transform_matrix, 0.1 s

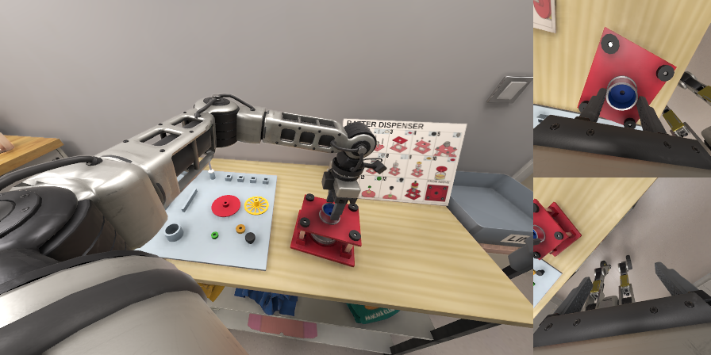R 365 -172 330, 0 0 -100, 0 -100 0, 110. L 488 120 146, 1 0 -100, -84 -54 -1, 55. Base. Head 39 39. Camera 107 54 529, 60 49 -63, 63 -78 0
right matrix: 1.000 0.000 0.000 0.365 0.000 -1.000 0.001 -0.172 0.000 -0.001 -1.000 0.330; gripper: 0.110
left matrix: 0.544 -0.839 0.006 0.488 -0.839 -0.544 0.004 0.120 0.000 -0.008 -1.000 0.146; gripper: 0.055
base: 0.000 0.000 0.000
head: 0.678 0.682

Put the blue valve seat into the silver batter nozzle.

left matrix: 0.545 -0.839 0.006 0.488 -0.839 -0.545 0.004 0.120 0.000 -0.007 -1.000 0.146
